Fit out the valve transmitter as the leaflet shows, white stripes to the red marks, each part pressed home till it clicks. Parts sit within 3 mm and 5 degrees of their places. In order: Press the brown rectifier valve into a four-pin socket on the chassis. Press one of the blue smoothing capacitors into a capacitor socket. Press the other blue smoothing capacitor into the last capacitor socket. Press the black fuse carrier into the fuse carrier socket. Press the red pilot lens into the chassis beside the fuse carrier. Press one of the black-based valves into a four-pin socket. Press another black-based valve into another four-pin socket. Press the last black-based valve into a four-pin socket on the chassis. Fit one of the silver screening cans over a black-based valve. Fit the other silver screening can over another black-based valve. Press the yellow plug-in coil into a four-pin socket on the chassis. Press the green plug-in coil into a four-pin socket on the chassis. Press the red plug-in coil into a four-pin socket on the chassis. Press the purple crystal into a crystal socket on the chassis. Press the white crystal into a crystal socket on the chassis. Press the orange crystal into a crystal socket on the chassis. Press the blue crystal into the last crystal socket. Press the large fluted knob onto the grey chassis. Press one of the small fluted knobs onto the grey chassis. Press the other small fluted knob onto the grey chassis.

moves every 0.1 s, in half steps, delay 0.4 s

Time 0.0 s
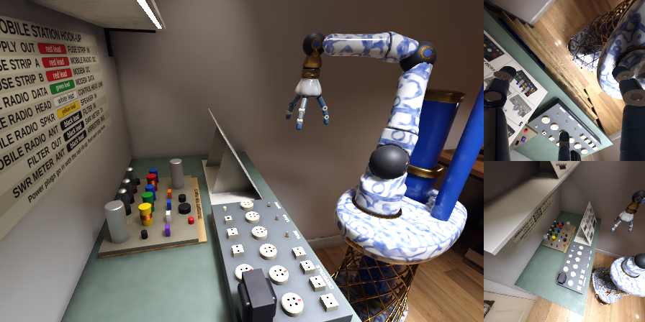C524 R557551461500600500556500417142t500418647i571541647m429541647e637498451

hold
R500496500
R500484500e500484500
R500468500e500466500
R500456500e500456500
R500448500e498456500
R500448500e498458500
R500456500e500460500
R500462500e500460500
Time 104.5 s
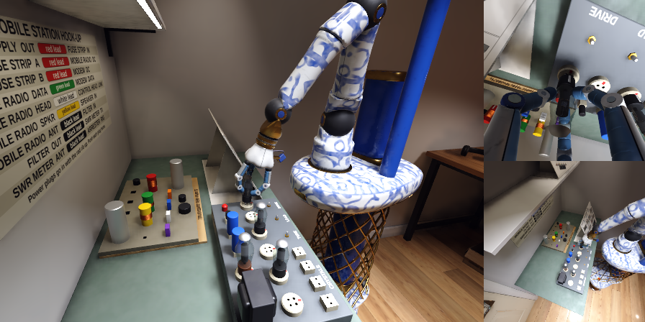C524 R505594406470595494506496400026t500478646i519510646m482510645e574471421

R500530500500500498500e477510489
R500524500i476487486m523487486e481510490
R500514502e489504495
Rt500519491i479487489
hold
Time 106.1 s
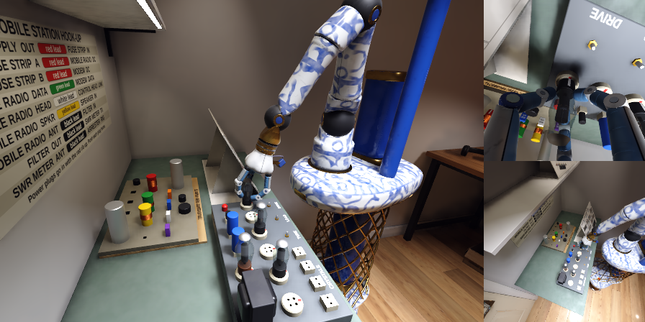C524 R505598406471595494506495400029t500477645i518513644m480512646e570472419

R500452498t500490501i514506502m492505500
R500430498498500502500i510505502
R495414495m496503500
R473412489t500498500i501500501
R450420482498502500500
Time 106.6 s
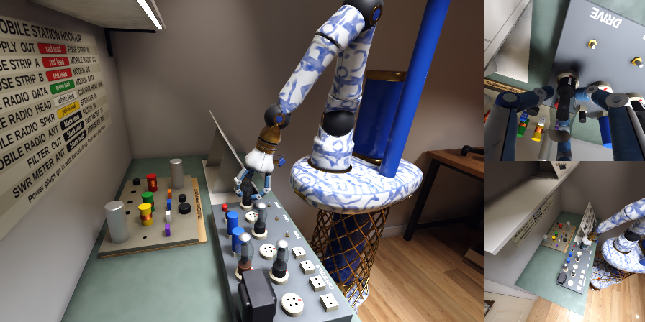C524 R505596406471595494506496400037t500473645i521514644m476513646e572472419

R422446475496504502500e479510473
R405474471496504503500e455522442
R397494466496504503500e436532432
R393504465494506503500e427538437
R391512467493506505500e422544444
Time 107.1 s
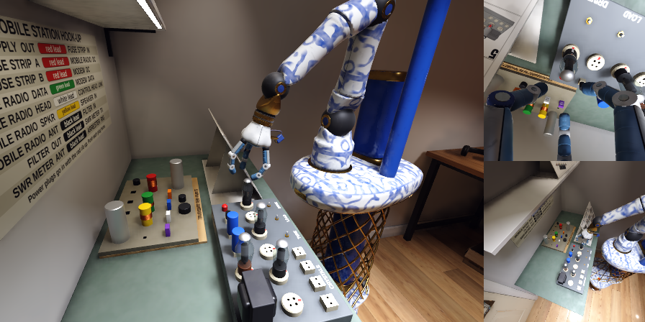C524 R498573403470595492505494400056t500464646i531518646m469518646e580469425

R391514467493504505500e419548452
R393514465493504505500e420552460
R393514465491504505500e419556468
R394516463491504505500e418560474
R394516463491504505500e420564482
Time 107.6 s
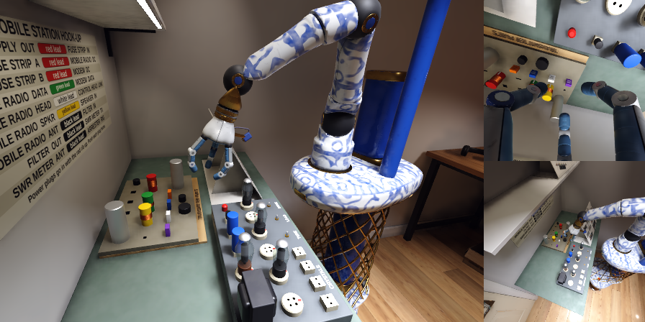C524 R473572395468594490501490400056t500464646i531518646m469518646e565477411

R391514465491504505500e419570490
R391514465491504507500
R399518466491504505500
R411520469493504505500
R434524478493502505500
